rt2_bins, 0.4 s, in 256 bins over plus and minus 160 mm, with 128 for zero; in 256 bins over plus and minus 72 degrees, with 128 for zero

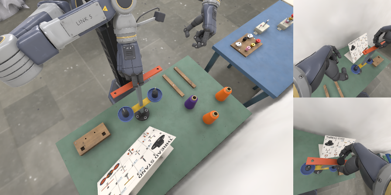R 412 -145 449, -1 1 -100, 87 -49 -1, 32, tips 15 23 124, 24 70 125, 6 70 125, -9 40 59, -21 39 53. L 415 108 462, -16 -60 -79, -96 27 0, 23, tips 17 -20 107, 17 -73 108, 6 -44 74, -10 -40 66, -21 -39 60. Base. Camera 657 -281 900, -33 23 -92, 61 79 -1

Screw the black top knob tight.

0 127 127 128 129 128 205 150 128 127 128 128 129 128 129 129 128 127 128 130 128 127 130 127 127 128 128 128 128 194 128 128 128 128 128 128 128 128 128 128 128 128 128 128 128 128 128 128
